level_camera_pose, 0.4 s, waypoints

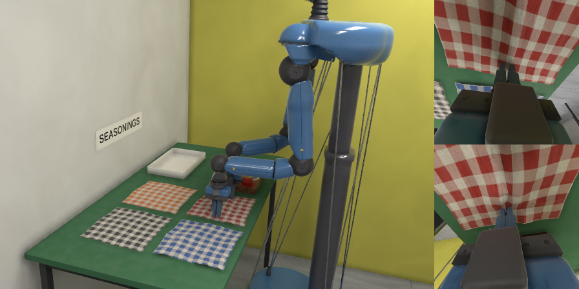R 95 800 1672, -1 100 0, -95 0 31, 3. L 31 792 1483, -1 100 1, 95 1 -31, 9. Base. Camera 1614, 1 31 95, 100 -4 0
R524700668499600500405500531003 L508698621499600501595501469009 B500500500

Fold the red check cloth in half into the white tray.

R524700668500600500405500531003 L508698621499600501595501469042
